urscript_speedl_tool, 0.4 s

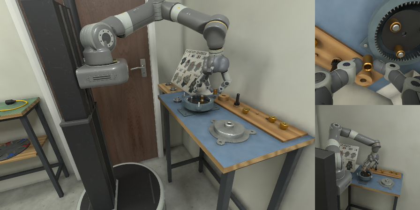R 275 260 728, 14 97 18, -80 1 59, 14, tips 0 -19 176, 30 96 176, 0 18 178, -30 96 176. Camera 372, -3 41 91, 100 7 0

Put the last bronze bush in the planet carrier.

speedl(in_tool([0.050, 0.123, -0.013, 0.24, 0.00, 1.02]), a=5)
rq_move(255)
set_thumb([0.000, 0.000, 0.000])
set_index([0.000, 0.000, 0.000])
set_middle([0.000, 0.000, 0.000])
set_ring([0.000, 0.000, 0.000])
